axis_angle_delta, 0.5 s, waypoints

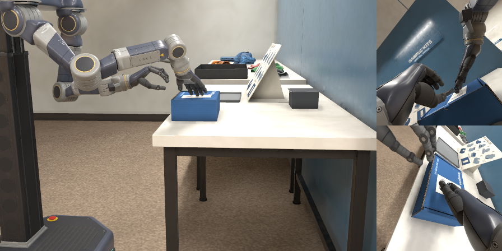R 598 -43 848, 1 0 -100, 26 97 0, 29, tips 56 104 74, 27 143 97, 5 153 103, -18 145 97, -40 123 85. L 504 52 909, 90 6 -44, -44 -3 -90, 16, tips 15 -31 125, 21 -62 126, 4 -62 125, -12 -62 121, -27 -65 109. Base. Camera 802 -1539 1090, -12 97 -21, 99 12 -1

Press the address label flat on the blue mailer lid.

right position: 0.0 -0.2 -0.7; rotation: -0.74 0.67 0.11 0.3; gripper: 2.9; thumb: 0.0 0.0 0.0; index: 0.0 0.0 0.1; middle: -0.1 -0.1 0.0; ring: 0.0 0.0 0.0; little: 0.0 0.0 0.1
left position: 0.0 0.0 0.0; gripper: 1.5; thumb: 0.0 0.0 0.0; index: 0.0 0.0 0.0; middle: 0.0 -0.1 0.0; ring: 0.0 0.0 0.0; little: 0.0 0.1 0.0
base: 0.0 0.0 0.0
